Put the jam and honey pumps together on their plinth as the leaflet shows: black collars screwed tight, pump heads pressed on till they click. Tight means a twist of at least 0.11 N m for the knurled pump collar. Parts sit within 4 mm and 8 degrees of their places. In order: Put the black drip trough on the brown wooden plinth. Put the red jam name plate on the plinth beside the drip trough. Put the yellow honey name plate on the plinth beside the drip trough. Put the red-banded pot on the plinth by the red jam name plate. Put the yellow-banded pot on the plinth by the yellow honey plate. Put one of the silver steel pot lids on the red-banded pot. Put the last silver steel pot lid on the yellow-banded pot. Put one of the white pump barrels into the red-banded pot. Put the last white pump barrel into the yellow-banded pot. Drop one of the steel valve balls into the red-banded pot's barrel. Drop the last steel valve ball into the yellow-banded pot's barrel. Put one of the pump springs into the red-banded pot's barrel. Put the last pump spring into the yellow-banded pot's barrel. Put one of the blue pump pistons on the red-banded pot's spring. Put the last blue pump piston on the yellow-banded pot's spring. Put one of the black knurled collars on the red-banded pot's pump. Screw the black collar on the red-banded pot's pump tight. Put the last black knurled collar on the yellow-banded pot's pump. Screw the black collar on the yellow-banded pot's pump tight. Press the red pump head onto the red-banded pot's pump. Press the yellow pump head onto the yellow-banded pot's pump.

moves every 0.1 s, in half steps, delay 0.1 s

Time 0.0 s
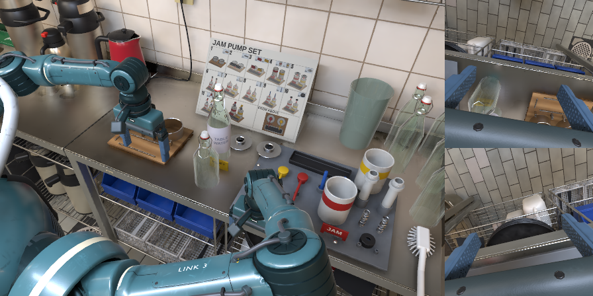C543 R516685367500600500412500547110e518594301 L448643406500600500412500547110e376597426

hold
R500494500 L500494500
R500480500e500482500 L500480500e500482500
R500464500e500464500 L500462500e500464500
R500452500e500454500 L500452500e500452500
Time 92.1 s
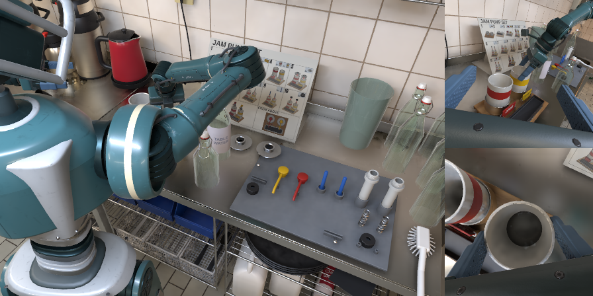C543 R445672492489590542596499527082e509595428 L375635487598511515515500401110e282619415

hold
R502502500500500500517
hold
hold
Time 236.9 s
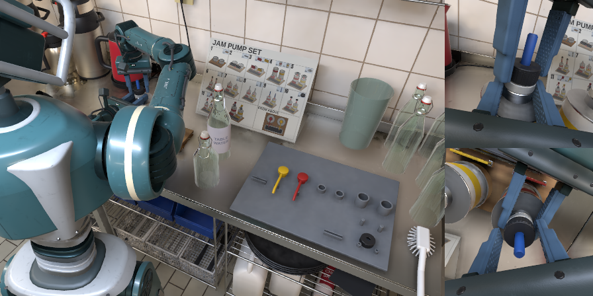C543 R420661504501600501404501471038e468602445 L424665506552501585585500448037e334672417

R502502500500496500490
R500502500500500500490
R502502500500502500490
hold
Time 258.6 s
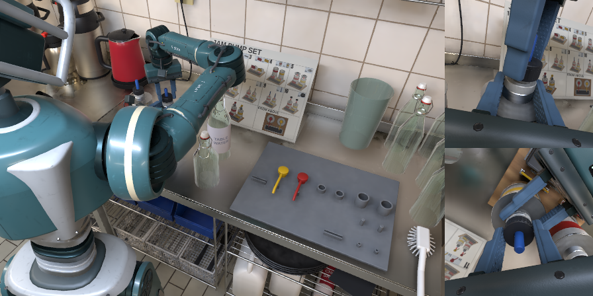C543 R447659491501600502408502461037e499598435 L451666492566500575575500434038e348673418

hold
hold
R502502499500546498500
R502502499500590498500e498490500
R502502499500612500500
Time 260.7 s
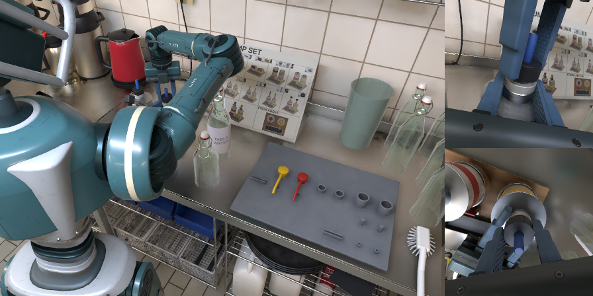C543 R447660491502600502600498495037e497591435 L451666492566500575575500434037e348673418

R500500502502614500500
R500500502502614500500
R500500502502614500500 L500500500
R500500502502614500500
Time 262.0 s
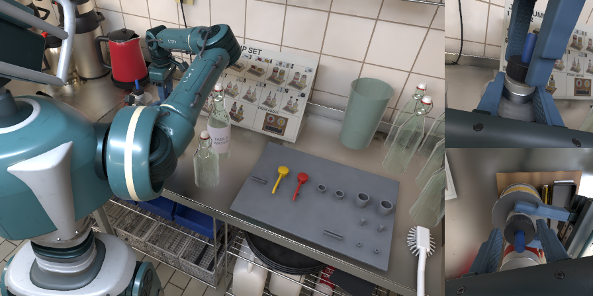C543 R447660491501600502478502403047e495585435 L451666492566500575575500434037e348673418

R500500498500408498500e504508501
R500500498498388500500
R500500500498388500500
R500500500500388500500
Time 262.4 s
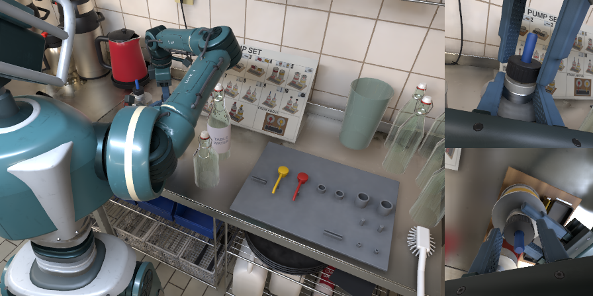C543 R447659491502600502539501408047e496588435 L451666492566500575575500434037e348673418

R500500500500386500500e504506499
R500500498500386500500
R500500500500386500500
R500502500500386500500
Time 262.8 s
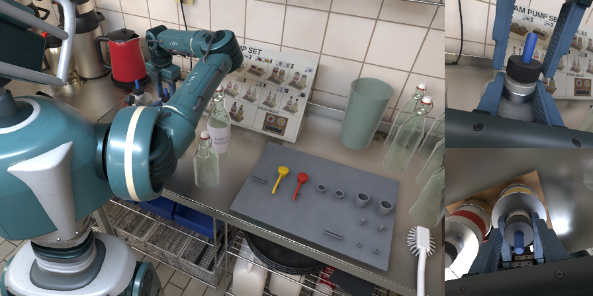C543 R447659491501600502594500465047e497590435 L451666492566500575575500434037e348673418

R502502500500386498500
R500500498500388498500
R500500498498388500500
R500500500498386500500e500506502
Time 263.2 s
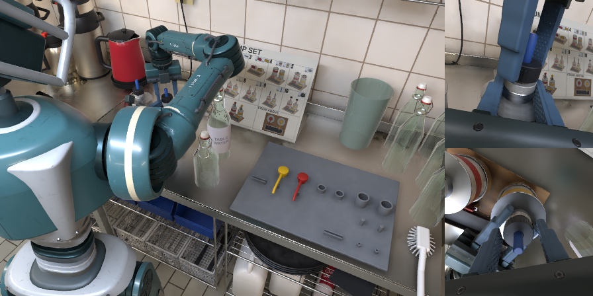C543 R447659491502600502589497545047e498593435 L451666492566500575575500434037e348673418

R500500502500386500500
R500500500500386500500
R502502499498386500500
R500500500498386500500
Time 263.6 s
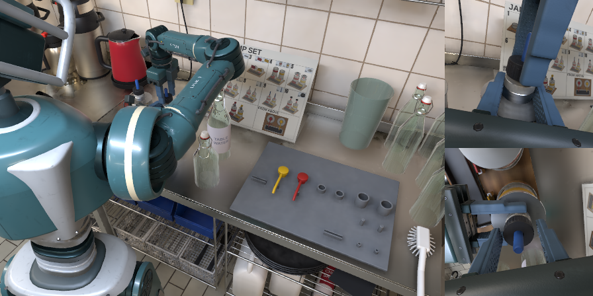C543 R447659491502600502528498596047e498594435 L451666492566500575575500434037e348673418

R500500500500388500500e500504502
R500500500500388500500
R500500500500386500500
R500500500498386500500
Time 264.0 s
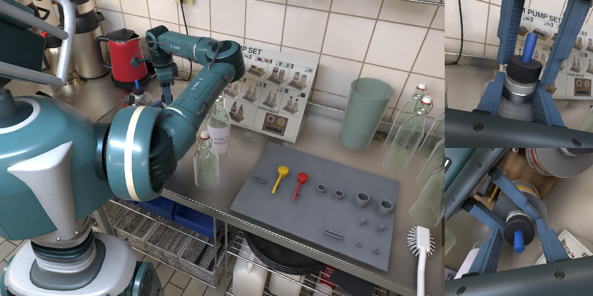C543 R447659491502600502449499586047e499596435 L451666492566500575575500434037e348673418

R500500500498386500500e500502500
R500500500500386500500
R500500500500386500500
R500502498498386500500
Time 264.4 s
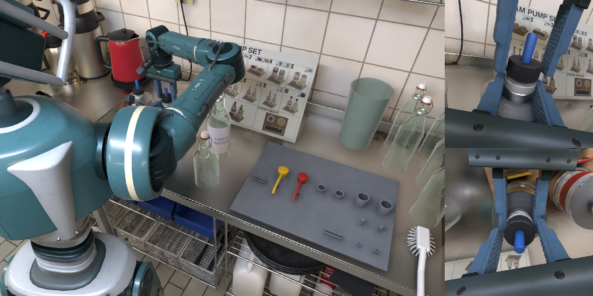C543 R447659491502600502402501520047e499597435 L451666492566500575575500434037e348673418

R500502500498394500460
R500500500500434500460
R502500500500474500460
R500500500
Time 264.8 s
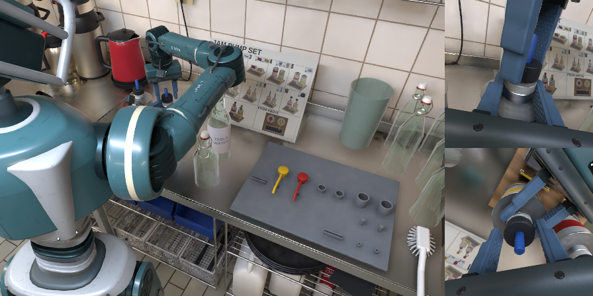C543 R447659491502600502408502461047e499598435 L451666492566500575575500434037e348673418

hold
R500500500500502500460
hold
hold
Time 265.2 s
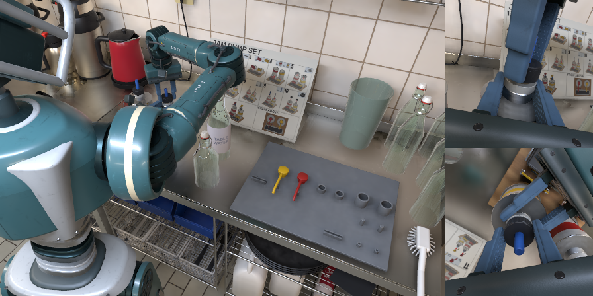C543 R447660491501600502408502461037e499598435 L451666492566500575575500434037e348673418

hold
hold
R500500500500546500500
R500500500502590500500e498486500
R502500500502610499500
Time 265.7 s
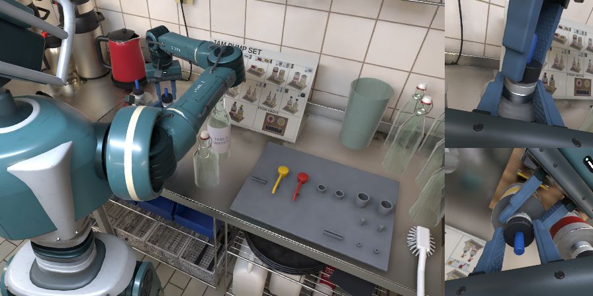C543 R447660491501600502400501491037e499597435 L451666492566500575575500434037e348673418

R502500500500612500500
R502500500500614500500
R502500500502614499500
R502500500502614499500
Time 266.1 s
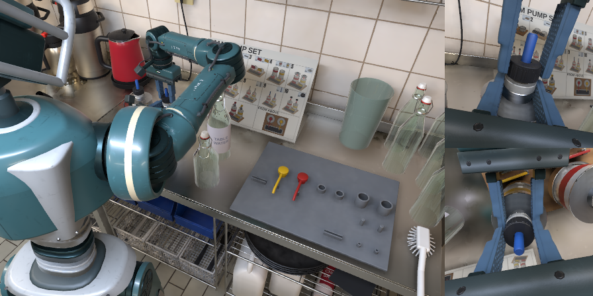C543 R447660491501600502425500567037e499596435 L451666492567500575575500433037e348673418

R502500500500614498500
R502500500500614500500
R502500500502614500500
R502500500502614499500e499486498
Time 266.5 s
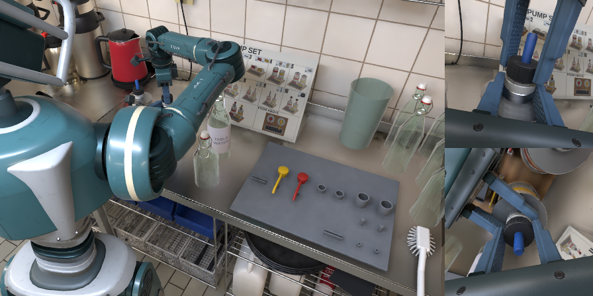C543 R446660491501600502498498600037e499595435 L451666492567500575575500433037e348673418

R502500500500614498500
R502500500500614498500
R502500500500614500500
R502500499500614500500
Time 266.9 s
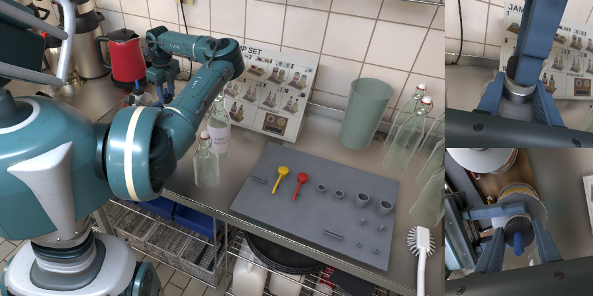C543 R447660491501600502572498569037e498593435 L451666492567500575575500433037e348673418

R502500499500614498500e496484499
R500500498500612498500
R500500498500612498500
R500500500500614500500
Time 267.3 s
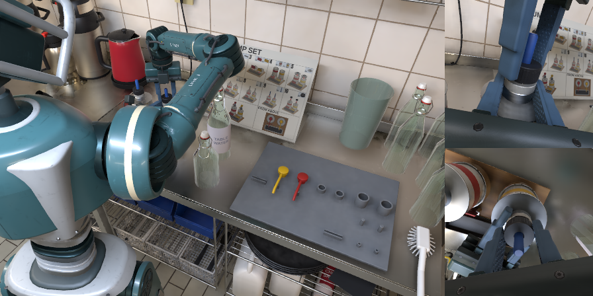C543 R447660491501600502600499495037e497591435 L451666492567500575575500433037e348673417

R500500500500614500500
R500500500500614500500
R500500500500614500500e492484500
R498500500500614500500
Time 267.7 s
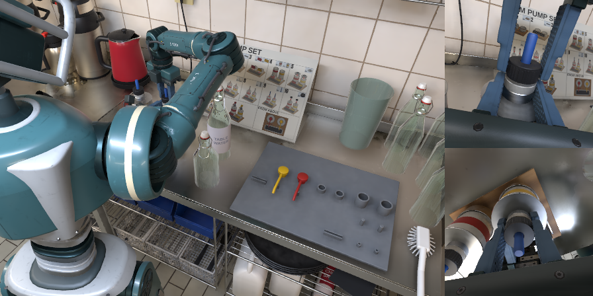C543 R447660491501600502564501423037e497589435 L451666492566500575575500434037e348673418

R498500500500614500500
R498498500500612500500
R498498500500604500510
R498498500500568500500
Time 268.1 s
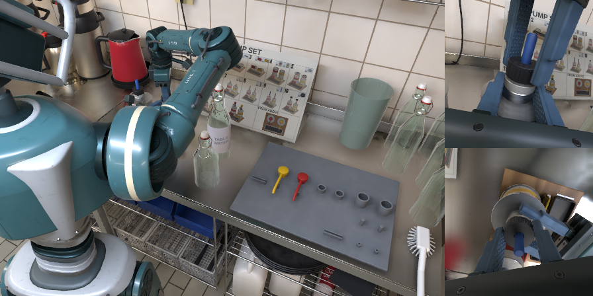C543 R447660491502600503489503401037e495586435 L451666493566500575575500434037e348673418

hold
hold
R502502500500500500500
hold
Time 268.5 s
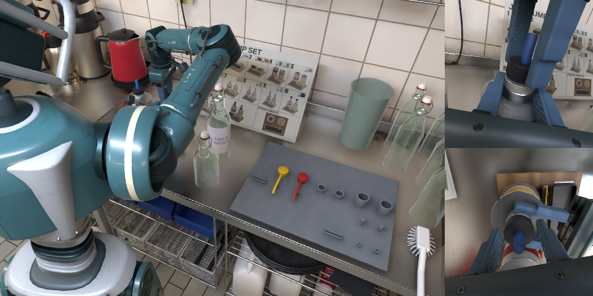C543 R447660491502600503478503403047e495585435 L451666492566500575575500434037e348673418

hold
hold
R500498500498454500500
R500498500498410500500
R500500500500388500500e506510500
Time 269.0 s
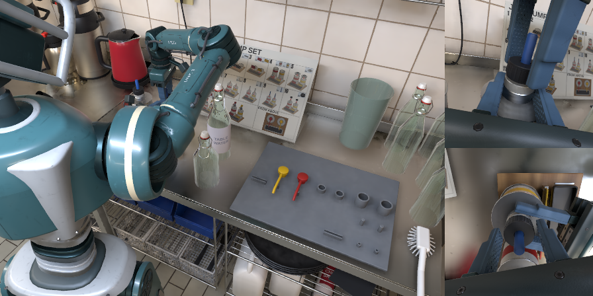C543 R447660491502600502499502400047e495587435 L451666492566500575575500434037e348673418

R502502500500386500500
R500500500500386500500
R500500500500388500500
R500500498500386500500
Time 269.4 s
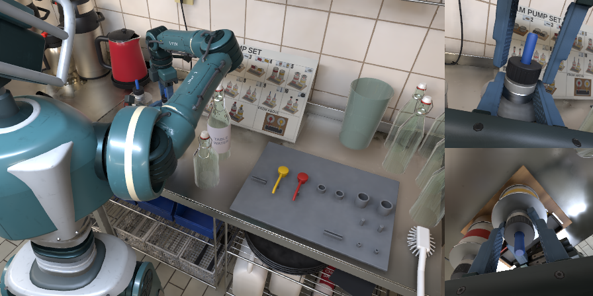C543 R447660491501600502572501431047e497590435 L451666492566500575575500434037e348673418

R500502498500386498500e502506500
R500500500500386498500
R500500500498386500500
R502500500498388500500
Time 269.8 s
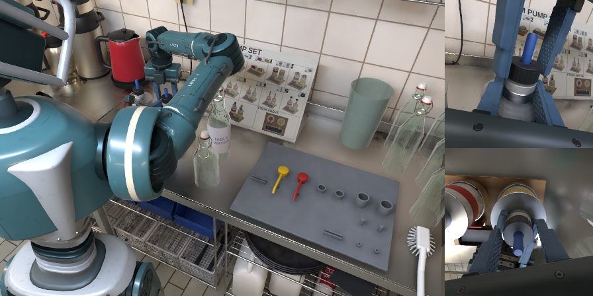C543 R447660491502600502600498506047e497591435 L451666492566500575575500434037e348673418

R502502500500388500500
R500500500500386500500
R498500500500386500500e502506500
R500500500500386500500
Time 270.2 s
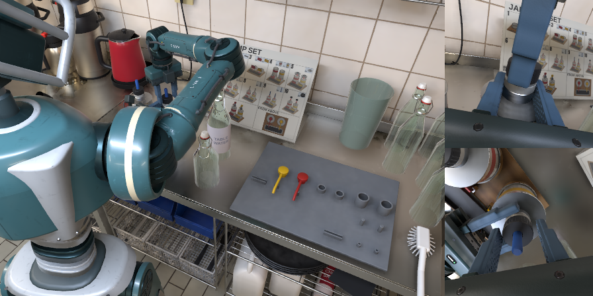C543 R447660491502600502564497577047e498594435 L451666492566500575575500434037e348673418

R500500500500386500500
R500500498498388500500
R500502500498388500500e500504500
R500500500500386500500
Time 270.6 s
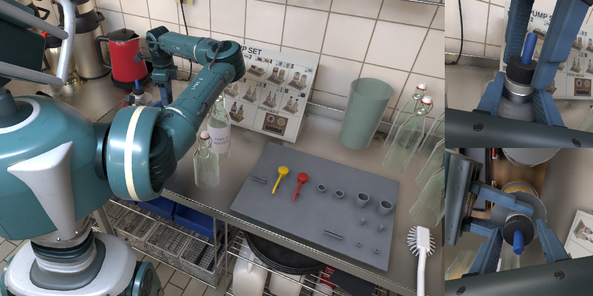C543 R447660491501600502487498599047e499595435 L451666492566500575575500434037e348673418

R500500500500386500500
R500500500500386500500
R500500500500388500500
R500500500498386500500e500504500
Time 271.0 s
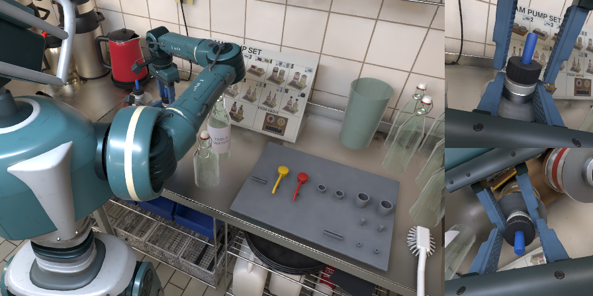C543 R447660491501600502418500558047e499597435 L451666492566500575575500434037e348673418

R500502500498386500500
R500500500500386500500
R500500500500394500460
R502500500500432500460
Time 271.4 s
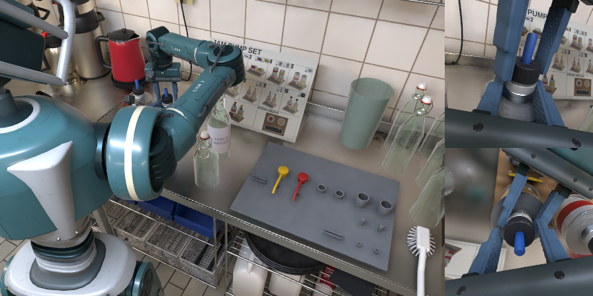C543 R447660491501600502402501480047e499599435 L451666492566500575575500434037e348673418

R500500500500474500460
R502500500500496498462
hold
hold
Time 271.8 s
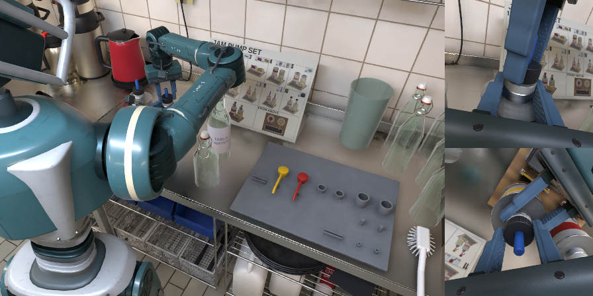C543 R447660491501600502408502460037e499599435 L451666492566500575575500434037e348673418

R502500500500548500500e498490500
R502500500500592500500
R502500500500612500500
R502500500500614500500
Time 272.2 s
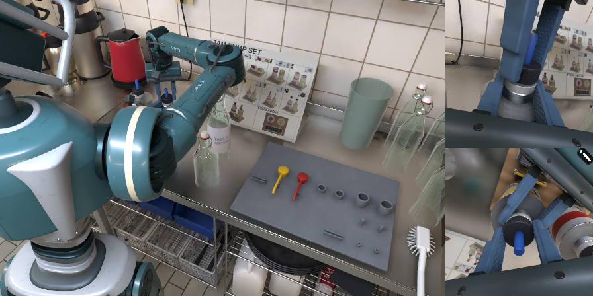C543 R447660491501600502400501500037e499597435 L451666492566500575575500434037e348673418

R502500500500616498500
R502500500500616498500
R502500500500616498500
R502500500500614500500e498488500
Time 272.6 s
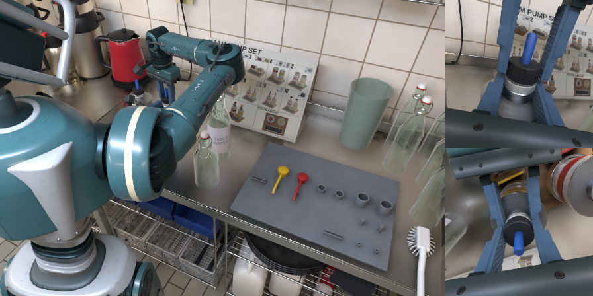C543 R447660491501600502432499574037e499597435 L451666492567500575575500433037e348673418

R502500500500614498500
R502500500500616498500
R502500500500616498500
R502500500502616499500
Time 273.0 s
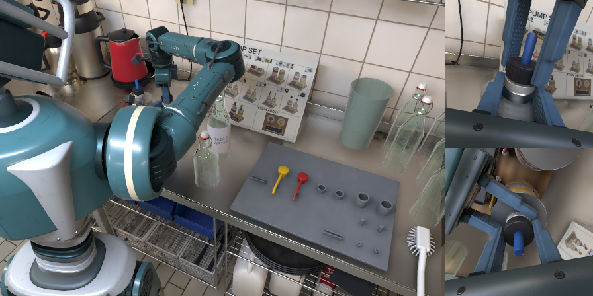C543 R447660491501600502508498600037e498595435 L451666492567500575575500433037e348673418

R500500500502614499500
R500500500500614500500
R500500500500614500500e496488499
R500500500500614500500
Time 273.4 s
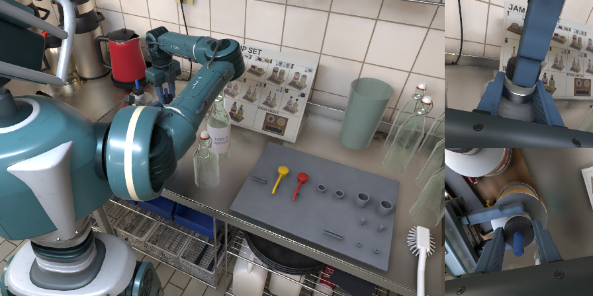C543 R447660491501600502579498562037e498593435 L451666492566500575575500434037e348673418

R500500500500614500500
R500500500500614500500
R500500500500614500500e494482499
R500500500500612500500
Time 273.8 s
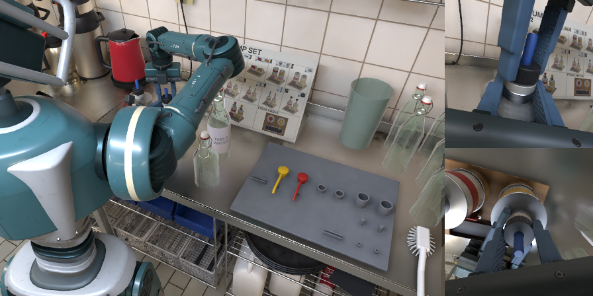C543 R447660491501600502599499484037e497591435 L451666492566500575575500434037e348673418

R500500500500612500500
R500500500500614500500
R500500500500614500500
R500500500500614500500
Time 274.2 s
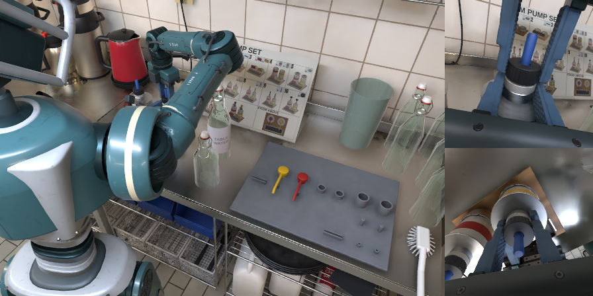C543 R447661491501600502556501417037e496588435 L451666492566500575575500434037e348673418

R500500500500614500500
R500500502500606500510
R500500502500568500500
R500500500500526500500
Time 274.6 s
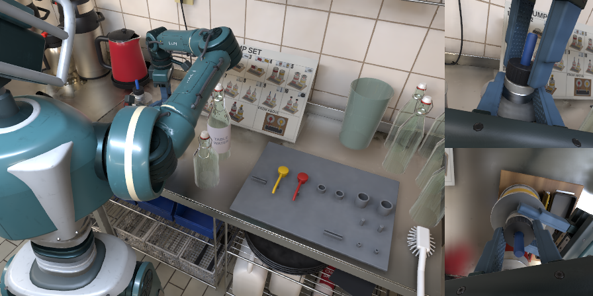C543 R447661491502600502482502402044e495586435 L451666492566500575575500434037e348673418

hold
hold
hold
R500500500500454500500
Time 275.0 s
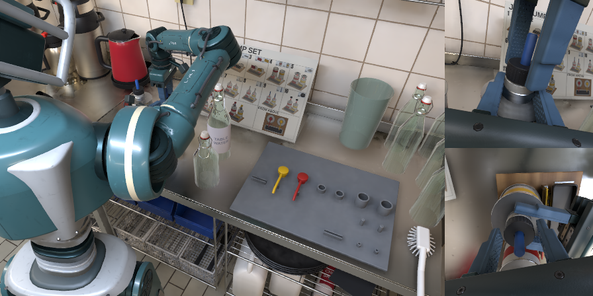C543 R447661491502600502478502403047e495586435 L451666492566500575575500434037e348673418

R500500500500408500500
R500500500500388500500
R500500500500388498500e502506500
R500500500500386498500
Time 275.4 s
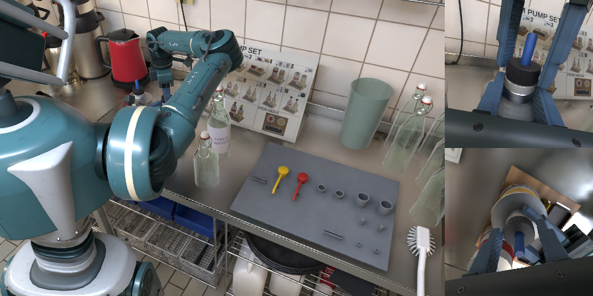C543 R447661491501600502548501412047e496589435 L451666492566500575575500434037e348673418

R500500498498386500500
R500500498498386500500
R500500500500386500500
R500500500500386500500
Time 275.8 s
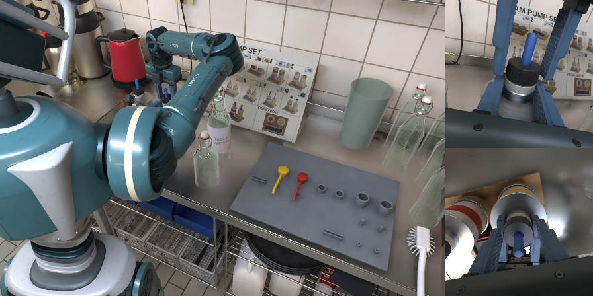C543 R447660491502600502597499475047e497591435 L451666492566500575575500434037e348673418

R502502500500386500500e502504500
R500500500500388500500
R500500500500388500500
R500500500500386500500
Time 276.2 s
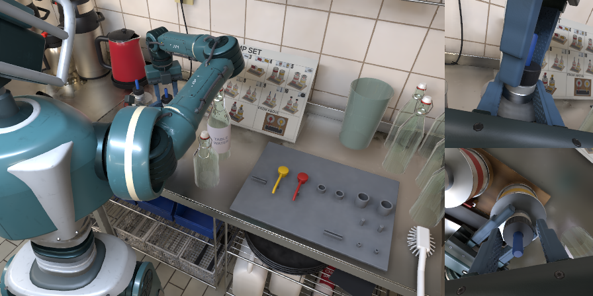C543 R447661491501600502584498554047e498593435 L451666492566500575575500434037e348673418

R500502500500386500500
R500500500498386500500
R500500500498386500500
R500500500500388500500e502502499
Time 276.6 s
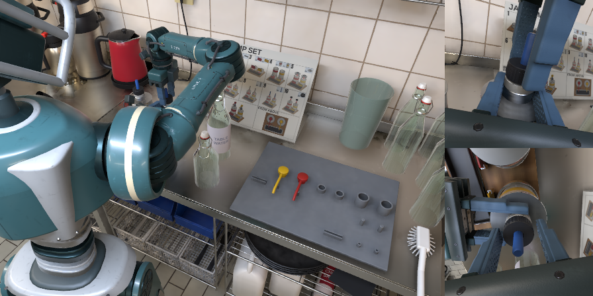C543 R447661491501600502517498598047e498596435 L451666492566500575575500434037e348673418

R500500500500388500500
R500500500500386500500
R500502500500386500500
R500500498500386500500
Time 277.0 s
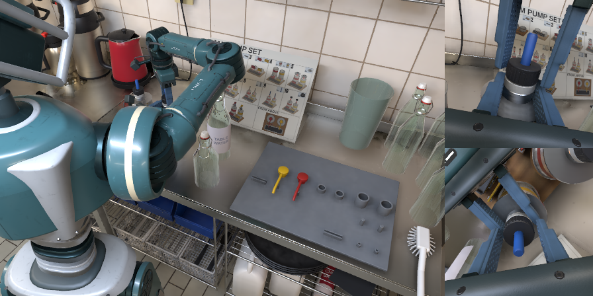C543 R447661491501600502440499580047e499597435 L451666492566500575575500434037e348673418

R500500498498386500500e500502500
R500500500498388500500
R500500502500388500500
R500500500500386500500
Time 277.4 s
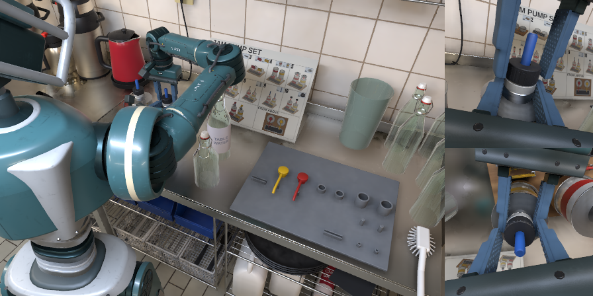C543 R447661491501600502401501511047e499598435 L451666492566500575575500434037e348673418

R500500498500394500460
R500500500500432500460
R502502500500474500460
R502500500500496498462
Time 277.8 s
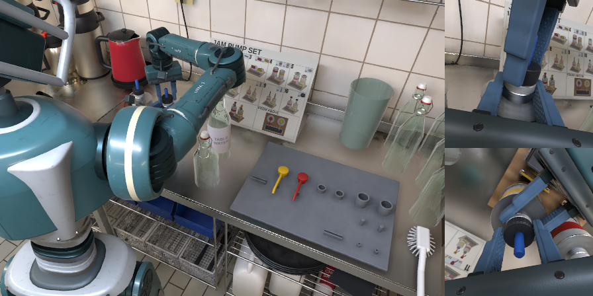C543 R447661491501600502408502460037e499599435 L451666492566500575575500434037e348673418

hold
hold
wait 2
R502502500500546500500e498490500
R502504500500592500500
